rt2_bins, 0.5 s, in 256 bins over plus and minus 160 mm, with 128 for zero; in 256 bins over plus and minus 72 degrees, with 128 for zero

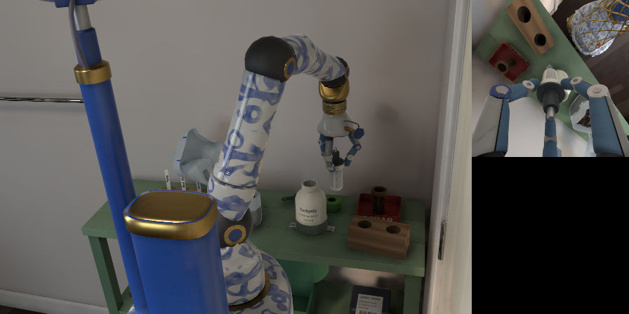R 453 -175 237, 0 -1 -100, -30 96 -1, 39, tips 0 -27 146, 24 14 146, -24 14 146. Base. Camera -772 -336 900, 84 30 -45, 29 -95 -10

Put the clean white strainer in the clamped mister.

0 148 184 136 129 128 128 212 128 128 128 128 128 128 128 127 128 128 128 128
